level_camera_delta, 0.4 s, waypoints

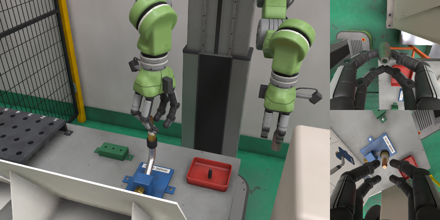R -25 437 628, 0 100 0, 76 0 66, 17, tips 18 -16 147, 18 17 146, -18 16 146, -18 -16 146. L 274 500 664, 0 100 0, -32 0 -95, 19, tips 18 16 145, 18 -19 145, -18 -4 145, -18 5 145. Base. Camera 627, 0 54 84, 100 1 0

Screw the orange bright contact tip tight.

R506500514500399500501t500500500i500500500m500500500r500500500 L500500500500500500485t500467481i499548464m500543461r500457462 B500500500
